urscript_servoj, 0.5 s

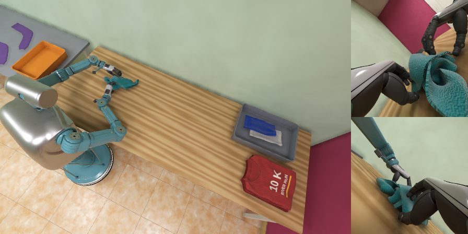R joints 61 17 -83 99 -29 -53 83, 575 82 34, 62 33 -71, 63 33 70, 46, tips 15 16 124, 21 78 125, 4 78 125. L joints 66 26 -42 48 116 -56 -80, 685 153 26, 25 -50 -83, -37 74 -56, 30, tips 15 -25 124, 21 -70 125, 4 -70 125. Torso joints 211. Base. Camera 200 -815 1296, 38 24 -90, 66 -75 8
servoj([1.0728, 0.2925, -1.4483, 1.7295, -0.5012, -0.9173, 1.4551]) # right
rq_move(133) # right
set_thumb([0.015, 0.016, 0.124]) # right
set_index([0.021, 0.078, 0.125]) # right
set_middle([0.004, 0.078, 0.125]) # right
servoj([1.1575, 0.4561, -0.7381, 0.8339, 2.0264, -0.9814, -1.3937]) # left
rq_move(174) # left
set_thumb([0.015, -0.025, 0.124]) # left
set_index([0.021, -0.070, 0.125]) # left
set_middle([0.004, -0.070, 0.125]) # left
set_torso([0.211])
set_base([0.000, 0.000, 0.0000])

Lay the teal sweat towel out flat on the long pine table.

servoj([1.0760, 0.2879, -1.4445, 1.7157, -0.4986, -0.9067, 1.4558]) # right
rq_move(131) # right
set_middle([0.004, 0.078, 0.126]) # right
servoj([1.1578, 0.4493, -0.7369, 0.8270, 2.0254, -0.9785, -1.3981]) # left
rq_move(166) # left
set_thumb([0.014, -0.022, 0.124]) # left
set_base([0.000, 0.000, -0.0001])
